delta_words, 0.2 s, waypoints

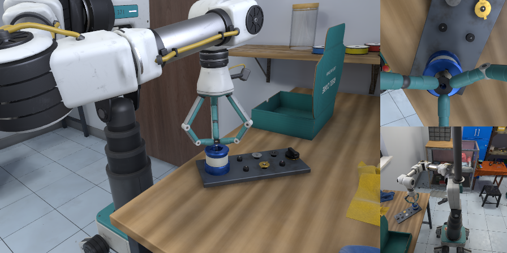R 44 314 578, 0 100 1, -3 1 -100, 17, tips 0 -14 166, 13 7 166, -13 8 166. Camera 379, -2 39 92, 100 6 0

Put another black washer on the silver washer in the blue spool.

R right 1 down 7 near 1 tipaway 0 close 15t500502499i497498498m502498498
